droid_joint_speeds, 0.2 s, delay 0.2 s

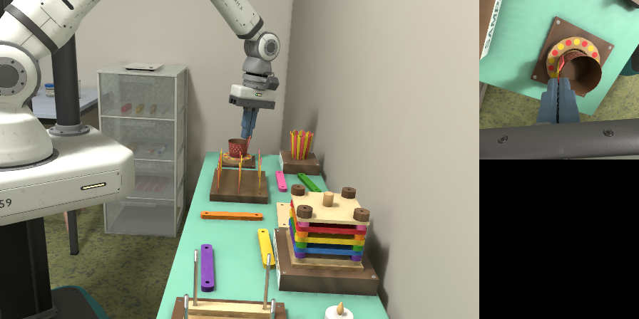R joints -85 39 96 0 52 94, 105 540 757, -2 -13 -99, -16 -98 13, 0. Torso joints 357. Camera 932 -148 1040, -74 60 -31, 61 79 5

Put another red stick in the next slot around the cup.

[0.00, 0.00, 0.00, 0.00, 0.00, 0.00, 0.86, 0.000]
